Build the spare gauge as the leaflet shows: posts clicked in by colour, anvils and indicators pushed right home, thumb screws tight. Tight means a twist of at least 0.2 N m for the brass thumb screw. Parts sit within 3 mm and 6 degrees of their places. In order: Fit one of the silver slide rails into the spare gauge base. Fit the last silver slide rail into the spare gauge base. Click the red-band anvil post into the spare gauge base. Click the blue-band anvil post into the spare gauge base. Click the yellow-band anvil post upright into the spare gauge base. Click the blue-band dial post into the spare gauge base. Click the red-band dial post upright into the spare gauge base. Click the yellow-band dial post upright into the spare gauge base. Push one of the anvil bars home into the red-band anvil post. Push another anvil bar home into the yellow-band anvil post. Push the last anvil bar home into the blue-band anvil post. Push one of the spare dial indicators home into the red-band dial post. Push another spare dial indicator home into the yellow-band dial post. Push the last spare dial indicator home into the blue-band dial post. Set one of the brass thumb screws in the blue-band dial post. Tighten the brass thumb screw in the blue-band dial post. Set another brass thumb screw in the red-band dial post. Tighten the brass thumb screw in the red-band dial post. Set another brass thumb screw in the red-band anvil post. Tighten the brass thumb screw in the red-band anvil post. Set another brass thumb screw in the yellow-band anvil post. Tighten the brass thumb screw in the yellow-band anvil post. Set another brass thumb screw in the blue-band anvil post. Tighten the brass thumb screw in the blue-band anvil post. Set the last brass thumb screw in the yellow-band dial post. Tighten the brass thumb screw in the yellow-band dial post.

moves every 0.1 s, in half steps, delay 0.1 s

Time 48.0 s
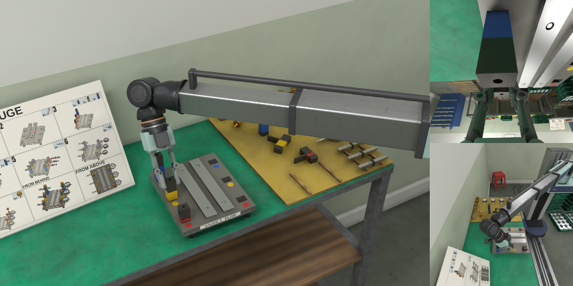C537 R464708488521586454590500543024e475658506

R500506500
R500494500
R501490498
hold
hold
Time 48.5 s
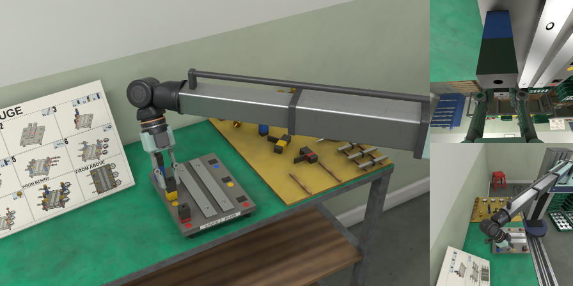C537 R464708488522586454590500543024e476658505

R500490500
hold
hold
R500496500500500500514
R500500500
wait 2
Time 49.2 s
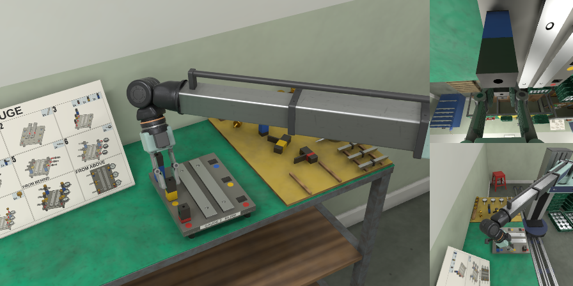C537 R464708488522587455590500543024e476658505

hold
hold
hold
hold
hold
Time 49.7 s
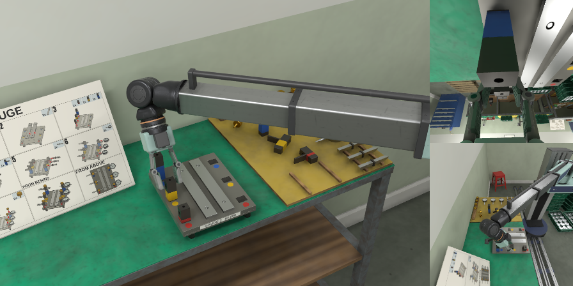C537 R464708488522587455590500543038e475658505

hold
R500480500
R500458500504500502500
R499430502525500512500
R500414504548500524500
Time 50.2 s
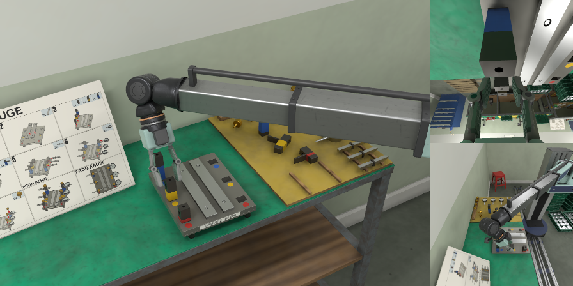C537 R464705488521587456590500543038e475656505

R498406504568500533500
R499412506574500536500
R498446505560500527500
R498482504538500517500
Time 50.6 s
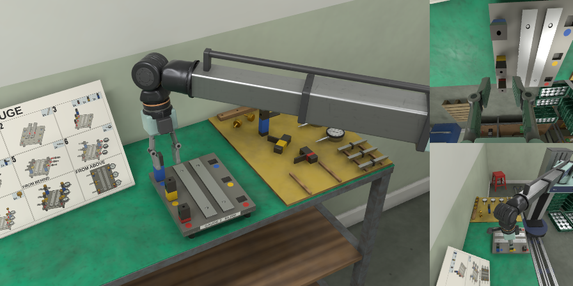C537 R464691489506599488590500543038e483638491

R499506502518500508500
hold
hold
hold
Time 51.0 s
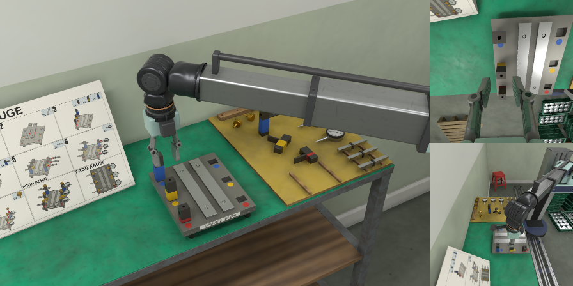C537 R464690489500600500590500543038e488635483

hold
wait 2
B495500500
B482500500
B466500499
